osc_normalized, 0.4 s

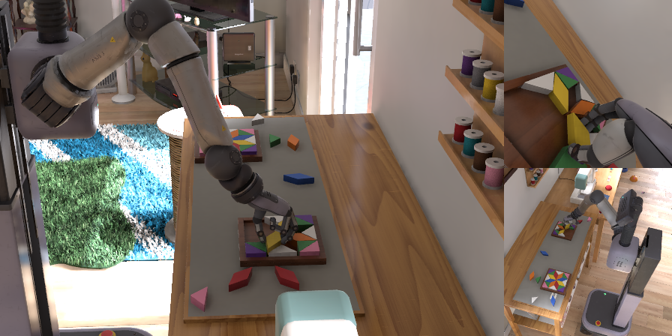R 506 -326 45, 0 -1 -100, 100 5 0, 26, tips 13 19 104, 20 58 105, 6 58 106, -8 35 49. Base. Camera 407 -1634 839, 4 90 -44, 100 -5 -1

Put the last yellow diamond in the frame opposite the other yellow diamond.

[-0.001, 0.001, 0.029, 0.000, 0.000, 0.000, -0.01, -0.001, -0.053, 0.000, 0.001, 0.044, 0.001, 0.000, 0.058, -0.006, 0.000, -0.003, 0.014, 0.000, 0.000, 0.000]
